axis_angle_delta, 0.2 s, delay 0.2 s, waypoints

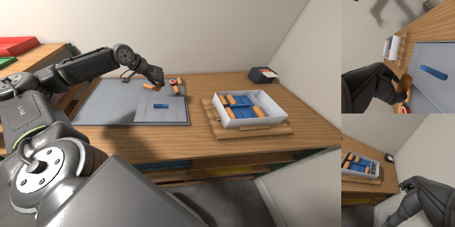R 399 -316 389, 0 0 -100, 100 0 0, 81, tips 13 -10 103, 18 89 104, 3 90 105, -11 90 102, -24 88 86. L 487 350 145, 47 16 -87, -31 95 1, 14, tips 13 -21 105, 12 -57 105, 5 -38 53, -8 -34 48, -18 -35 43. Base. Head 33 48. Camera 118 43 468, 56 36 -75, 54 -84 0

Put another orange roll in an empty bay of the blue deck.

right position: 0.0 0.0 0.0; rotation: 0.68 -0.70 0.20 0.1
left position: 2.9 -11.7 0.1; rotation: -0.42 -0.29 0.86 1.0; gripper: 0.0; thumb: 0.1 -1.3 -0.3; index: 0.2 1.3 -0.3; middle: 0.0 0.0 0.0; ring: 0.0 0.0 0.0; little: 0.1 0.1 0.1
base: 0.1 -0.1 0.0
head: -0.4 -0.2
